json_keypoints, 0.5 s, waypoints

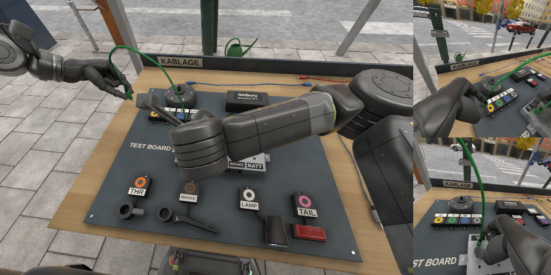R 397 96 67, 18 43 -88, 92 -38 0, 11, tips 15 29 125, 15 65 126, 7 44 72, -10 41 64, -22 40 58. L 477 287 128, -14 -66 -74, -98 21 0, 1, tips 14 -36 125, 16 -59 126, 7 -44 66, -10 -42 59, -22 -41 53. Base. Camera 148 13 419, 57 9 -82, 12 -99 -2
{"right": {"points": [375.5, 44.4, 172.9, 383.1, 101.9, 66.7, 411.5, 90.2, 66.9], "thumb": [14.6, 28.9, 124.6], "index": [14.9, 65.0, 125.8], "middle": [6.7, 44.1, 71.9], "ring": [-9.8, 41.1, 63.6], "little": [-21.8, 39.7, 57.6]}, "left": {"points": [494.0, 366.2, 216.6, 467.2, 289.6, 127.6, 487.3, 285.3, 127.6], "thumb": [13.6, -35.8, 124.7], "index": [15.6, -58.6, 126.4], "middle": [6.7, -44.1, 66.0], "ring": [-9.9, -41.6, 58.8], "little": [-21.9, -40.8, 53.0]}, "base": [0.0, 0.0, 0.000]}

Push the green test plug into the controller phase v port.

{"right": {"points": [388.2, 72.1, 190.4, 383.9, 103.7, 73.7, 412.8, 92.0, 73.6], "thumb": [14.7, 28.9, 124.7], "index": [14.8, 65.2, 125.8], "middle": [6.0, 43.2, 74.1], "ring": [-9.8, 40.1, 65.8], "little": [-20.9, 38.6, 59.9]}, "left": {"points": [493.9, 366.5, 216.3, 467.3, 289.8, 127.3, 486.9, 285.6, 127.3], "thumb": [14.7, -44.9, 121.9], "index": [16.9, -49.0, 123.6], "middle": [6.7, -44.1, 65.2], "ring": [-10.0, -42.0, 58.4], "little": [-21.2, -40.8, 52.2]}, "base": [0.0, 0.1, 0.000]}
